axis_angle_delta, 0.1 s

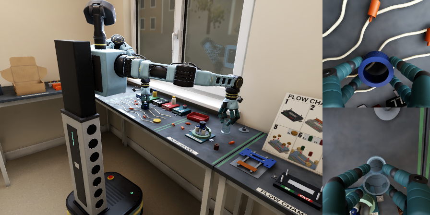R 389 -629 77, 0 0 -100, -32 -95 0, 18, tips 19 -17 130, 19 18 130, -19 18 131, -19 -19 131. L 371 -33 34, 0 0 -100, 68 74 0, 43, tips 19 29 131, 19 -30 131, -19 -30 131, -19 29 131. Base. Camera -590 -950 505, 73 59 -35, 63 -77 3

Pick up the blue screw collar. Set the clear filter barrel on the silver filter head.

right position: 0.0 0.0 4.0; rotation: -0.98 -0.19 0.04 0.1; gripper: 0.4; thumb: -0.1 0.7 -0.2; index: 0.0 -1.2 -0.4; middle: 0.0 -1.3 -0.5; ring: 0.0 1.3 -0.5
left position: 0.0 0.0 3.2; gripper: 2.8; thumb: 0.0 -0.9 -0.2; index: 0.0 1.5 -0.3; middle: 0.0 1.4 -0.3; ring: 0.0 -1.4 -0.3
base: 0.0 0.0 0.0
